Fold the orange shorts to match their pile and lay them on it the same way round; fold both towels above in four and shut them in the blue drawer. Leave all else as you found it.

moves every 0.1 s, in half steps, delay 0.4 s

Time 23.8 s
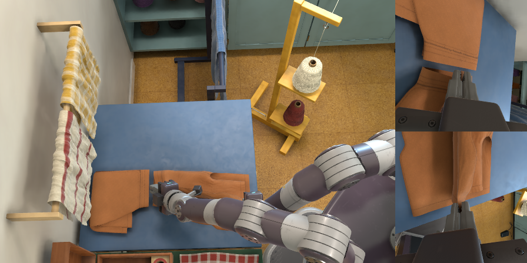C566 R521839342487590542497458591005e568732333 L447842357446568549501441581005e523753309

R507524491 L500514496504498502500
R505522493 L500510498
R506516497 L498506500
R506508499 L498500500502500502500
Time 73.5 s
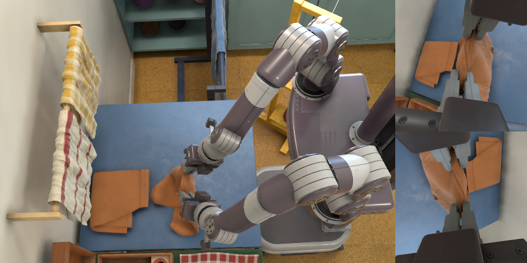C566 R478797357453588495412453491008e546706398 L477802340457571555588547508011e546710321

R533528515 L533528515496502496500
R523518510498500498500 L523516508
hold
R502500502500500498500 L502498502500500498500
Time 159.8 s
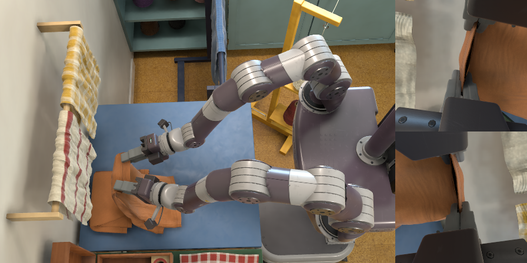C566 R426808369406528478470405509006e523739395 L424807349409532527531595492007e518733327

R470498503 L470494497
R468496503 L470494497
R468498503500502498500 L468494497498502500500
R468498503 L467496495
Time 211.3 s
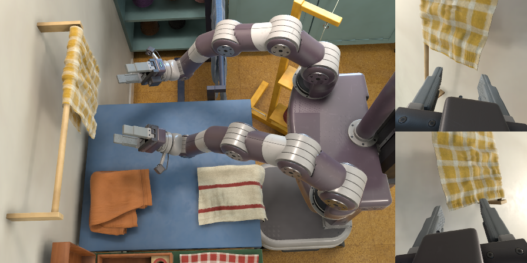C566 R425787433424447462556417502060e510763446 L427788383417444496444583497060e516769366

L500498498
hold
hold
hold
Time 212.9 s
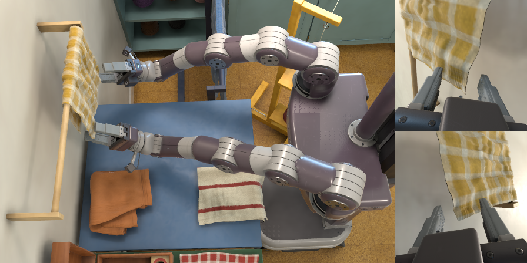C566 R407782432430440462564423503060e503777444 L406782383423437496437578497060e509787363

hold
R504496498500500502500
hold
L506496495500500502500
hold
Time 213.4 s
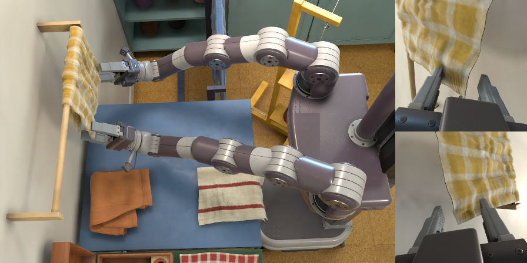C566 R406782431429440462564423503060e503777443 L405781383422437496437578497060e509788363

hold
hold
R504498498500500500495 L504498498500500500495
hold
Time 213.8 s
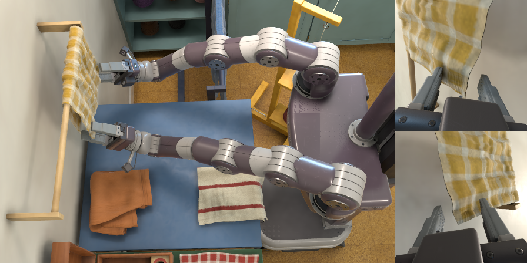C566 R406781431430440462564423503060e503777443 L405781383423437496437578497060e509788363

R502498498500500500495 L504498498500500500495
hold
R504496498500500500495 L504496498500500500495
R504496498
R504496498500500500495 L504496498500500500495
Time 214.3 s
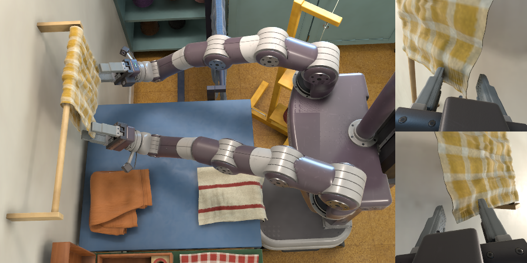C566 R406782431430440463564423503055e503777443 L405781383423437496437577497055e509789362

hold
R502498498500500500495 L504498496500500500495
hold
R504498498500500500495 L504496498502500500495
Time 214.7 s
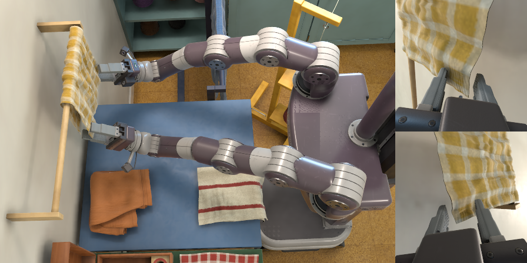C566 R406781431430440463564423503045e503777443 L405781383423437497437578497045e509788363

R504496498
R504496498500500500495 L506496497500500500495
hold
R502498498500500500495 L504498498500500500495
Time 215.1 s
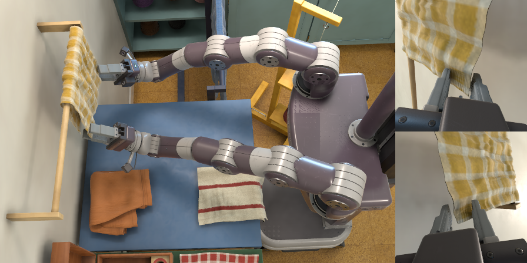C566 R406782431429440463564423503035e503777443 L405781383422437497437578497035e509788362

hold
R504496500500500500495 L504498498500500500495
R504496500
R504496498500500502495 L504496498500500502495
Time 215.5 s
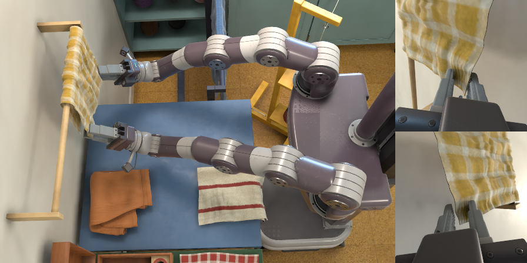C566 R406782431429440463564423503025e503777443 L405781383422437496437578497025e509788363

hold
R502498498500500500497 L504498496500500500497
hold
R504496498502500500497 L504496498500500500497
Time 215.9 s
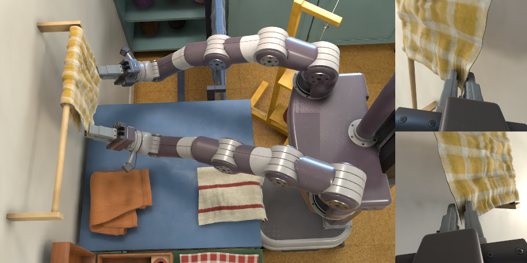C566 R406781431429440463564423503015e503777443 L405781383422437496437578497015e509788363

hold
R504498498500500500500
hold
hold
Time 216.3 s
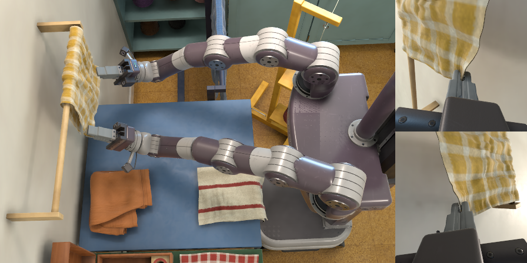C566 R406782431430439463564423503004e503777443 L405781383422437496437578497004e509788362

R502496498500500500504 L504498498500500500504
hold
hold
R504498498
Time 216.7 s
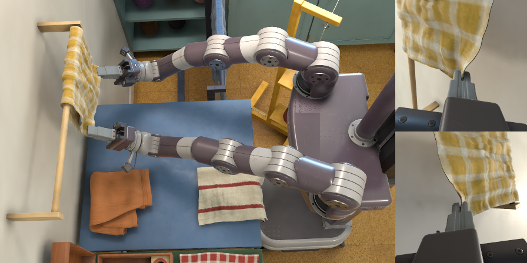C566 R406782431430440463564423503002e503777443 L405781383423437496437578497002e509788363

hold
hold
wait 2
R512496499500500496500 L516496497502500496500
R524496500501500492500 L530496497501500492500
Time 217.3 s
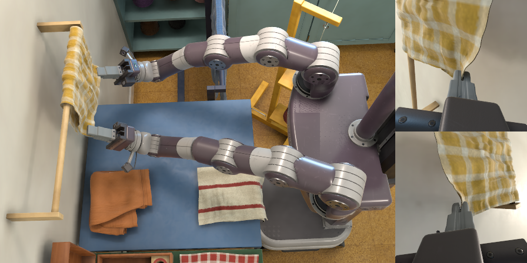C566 R406782431429440463564423503002e503777443 L405781383422437497437578497002e509789363

R534492499501500490500 L540492498501500490500
R538492499501500488500 L546492498501500490500
R544488498501500484500 L552490499501500486500
R550484499502498478500 L558488499500500482500
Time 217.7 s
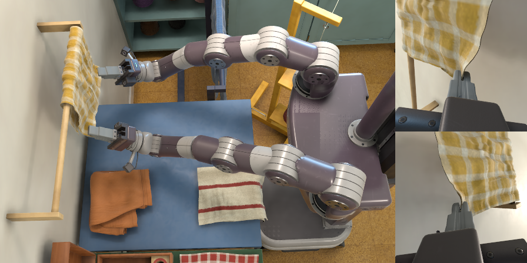C566 R407782431428441463562422503002e503776443 L406781383421439496439579497002e509786363

R558474499502498476500 L566478498502500478500
R566464498502498474500 L570468498502500474500
R568450498501500470500 L570450500501498470500
R570436496501498468500 L570436500501498468500
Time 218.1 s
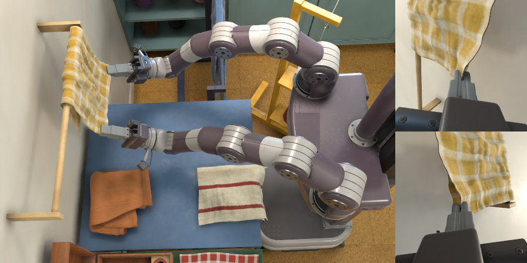C566 R415781432422450463553415502002e507763444 L416780383415447497447585498002e513769364

R570428496501498468500 L572428500501498468500
R570428496503498468500 L570428498501500468500
R568434498501498470500 L566432498503500470500
R564440498501500472500 L564440498501500472500
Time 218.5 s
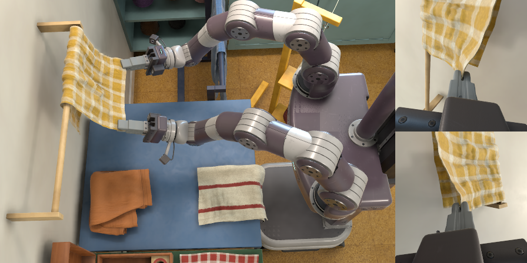C566 R429772432413468463534406502002e519741444 L431773383406465496465594498002e524745364

R556448497502500476500 L558448499502498476500
R548454498502500480500 L550454497500498480500
R540462498501498484500 L540462498500500482500
R534468499501498486500 L534468501501500486500
